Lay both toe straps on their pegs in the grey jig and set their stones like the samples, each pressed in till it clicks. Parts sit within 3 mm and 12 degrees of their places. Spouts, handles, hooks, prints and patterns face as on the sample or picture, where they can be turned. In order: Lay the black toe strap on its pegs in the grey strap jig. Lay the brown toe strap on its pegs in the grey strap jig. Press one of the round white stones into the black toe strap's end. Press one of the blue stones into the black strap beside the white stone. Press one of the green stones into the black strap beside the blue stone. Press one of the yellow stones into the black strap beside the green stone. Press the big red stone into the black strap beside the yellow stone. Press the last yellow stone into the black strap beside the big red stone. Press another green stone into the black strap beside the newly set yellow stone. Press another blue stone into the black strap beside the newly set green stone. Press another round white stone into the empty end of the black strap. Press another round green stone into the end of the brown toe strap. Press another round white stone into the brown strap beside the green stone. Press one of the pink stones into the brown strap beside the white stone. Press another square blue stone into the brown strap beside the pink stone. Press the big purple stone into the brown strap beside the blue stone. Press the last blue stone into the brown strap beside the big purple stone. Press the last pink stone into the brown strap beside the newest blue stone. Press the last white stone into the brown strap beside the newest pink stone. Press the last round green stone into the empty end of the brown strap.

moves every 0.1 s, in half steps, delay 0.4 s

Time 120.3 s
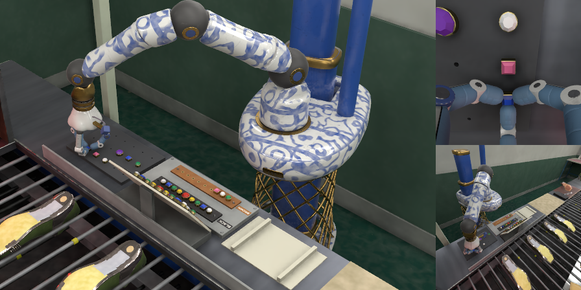C535 R408767618496600503405497470012t500485633i512507633m489506633e481666611

R532468484499500497500i492494495m506496496
R553474472t500507496i492494494m507496495
R572482466i491493493m508495494
R588490456499498497500t500508495
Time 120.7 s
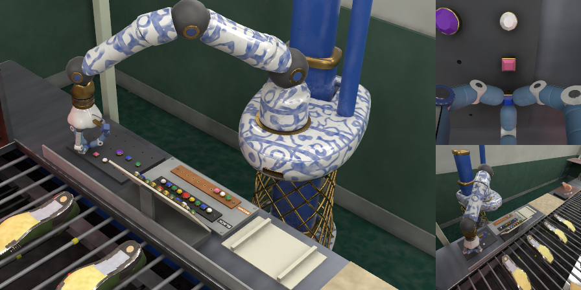C535 R408764618496600503405497470011t500486633i512507633m489507632e482664611

R596494453i490492491m509494493
R600498450499500497500t500509494i489492491m510494493e566458479
R602498449i488491490m510494492
R601498451499500497500t500510493m511493491
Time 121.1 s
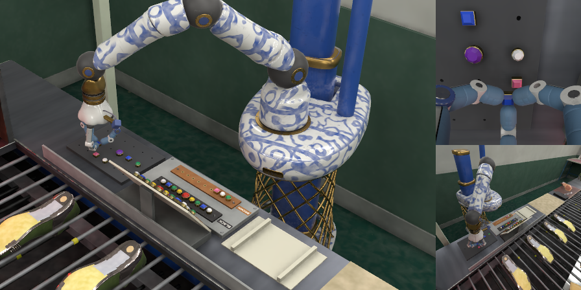C535 R419759612497600503405498470011t500486633i511507633m489507632e490656609

R600498453t500511493i487490489m512493491
R600498450499500497500
R600498450499500497500
R600500453
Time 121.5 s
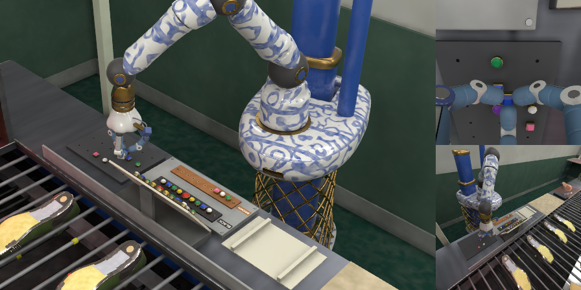C535 R440759602498600502405498469011t500486633i511507633m489507632e505646605

R600500453497500496500t500510493i488490490m511493492
R600498450t500509494i489491491m509494493
R597500451t500510493i488490490m511493492
R587506458499500497500t500511492i487490488m512493490
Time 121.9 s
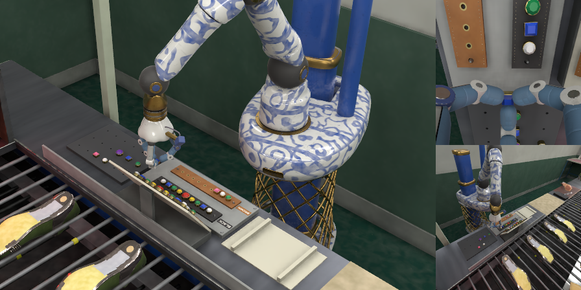C535 R462759591498600501405499469011t500486633i511507633m489507632e518639605

R572510466t500510493i488490490m511493492
R550510475497500496500t500509494i490491491m509494493
R532510484t500508494i491491492m508495494
R514506494
